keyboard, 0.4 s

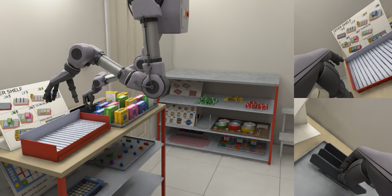R -386 498 1744, 0 100 0, -90 0 43, 0, tips 15 40 124, 21 54 125, 5 54 125, -11 40 61, -27 38 55. L -356 289 1138, 0 100 0, 96 0 -27, 96, tips 15 12 123, 26 -105 124, 5 -106 125, -16 -106 122, -40 -102 103. Base. Camera 558, 0 25 97, 100 1 0

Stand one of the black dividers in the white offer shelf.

R> a7 r51 s9 q9 j1 index 0 -2 0 ring 0 1 -2 little 0 1 -3
